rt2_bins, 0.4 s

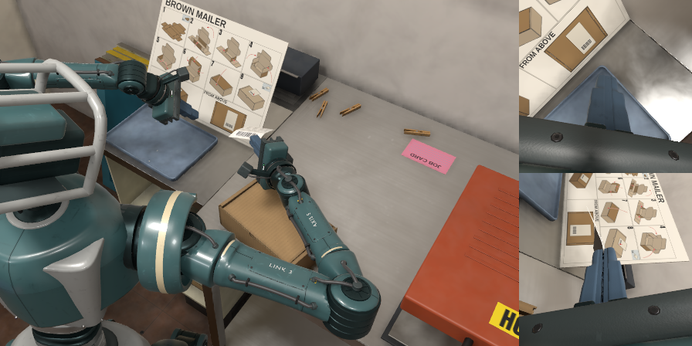R 420 -305 159, 84 51 -18, 26 -8 96, 0. L 507 -132 146, 36 -50 -79, -93 -15 -33, 0. Base. Camera -455 -443 1041, 66 10 -75, 14 -99 0

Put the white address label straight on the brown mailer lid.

0 113 162 125 128 128 144 250 128 128 128 128 128 128 255 128 128 128
